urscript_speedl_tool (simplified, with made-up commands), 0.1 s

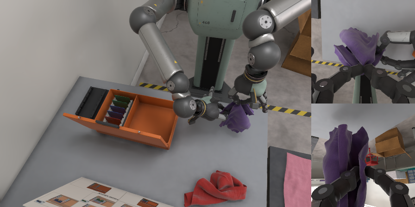R 209 741 446, 71 64 29, -39 1 92, 0, tips 0 -10 146, 23 103 129, 0 8 148, -23 102 129. L 249 647 423, 1 100 5, -98 0 19, 0, tips 0 9 143, 23 -79 145, 0 -5 143, -23 -81 144. Base. Camera 896, -7 83 55, 100 9 0

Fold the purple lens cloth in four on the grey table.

right: speedl(in_tool([0.000, 0.000, 0.000, 0.00, 0.00, 0.00]), a=5)
right: rq_move(255)
right: set_thumb([0.000, 0.017, -0.011])
right: set_index([0.000, 0.000, 0.000])
right: set_middle([0.000, -0.031, -0.019])
right: set_ring([0.000, 0.000, 0.000])
left: speedl(in_tool([0.000, 0.000, 0.000, 0.00, 0.00, 0.00]), a=5)
left: rq_move(255)
left: set_thumb([0.000, 0.000, 0.000])
left: set_index([0.000, 0.000, 0.000])
left: set_middle([0.000, 0.000, 0.000])
left: set_ring([0.000, 0.000, 0.000])
set_base([0.000, 0.000, 0.00])
